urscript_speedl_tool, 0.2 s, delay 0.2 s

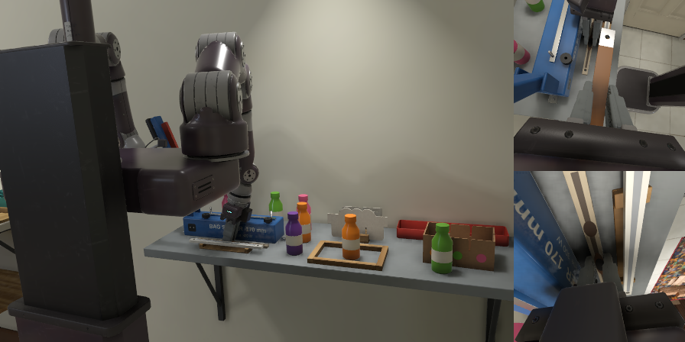R -112 455 1252, -29 95 12, -39 0 -92, 15. L -290 314 1286, 56 80 -23, -39 1 -92, 23. Base. Camera 472, -1 20 98, 100 6 0

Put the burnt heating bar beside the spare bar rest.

speedl(in_tool([0.000, -0.002, -0.003, 0.00, 0.00, 0.00]), a=5) # right
rq_move(175) # right
speedl(in_tool([0.000, 0.000, 0.000, 0.00, 0.00, 0.00]), a=5) # left
rq_move(255) # left
set_base([0.000, 0.000, 0.00])
